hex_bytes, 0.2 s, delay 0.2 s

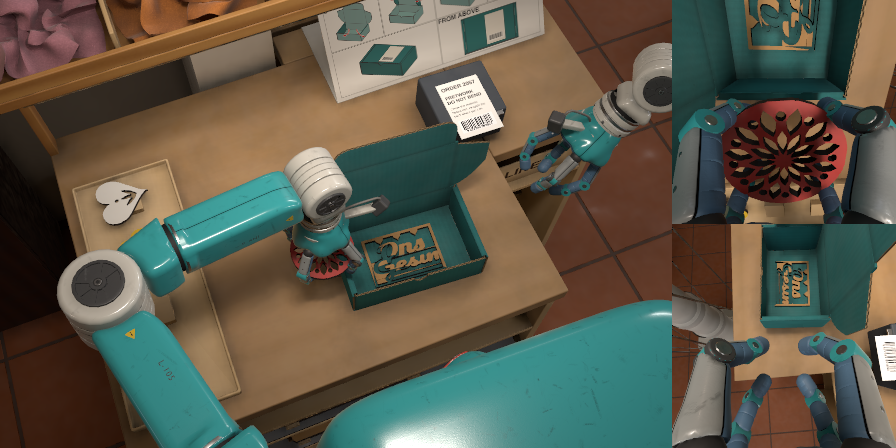R 272 975 566, -54 82 -18, 36 42 83, 40, tips 0 -27 124, 26 0 123, 0 27 123, -26 0 123. L -46 1064 486, -1 100 0, 88 1 -47, 72, tips 0 47 123, 38 0 122, 0 -38 122, -38 0 122. Base. Camera 1168, -2 89 45, 100 2 0

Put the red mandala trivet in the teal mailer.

800800800800800800AD68008008008008008008008008008008008009AA9918248138177FF8CF800800800800800800800800800800800800800800800
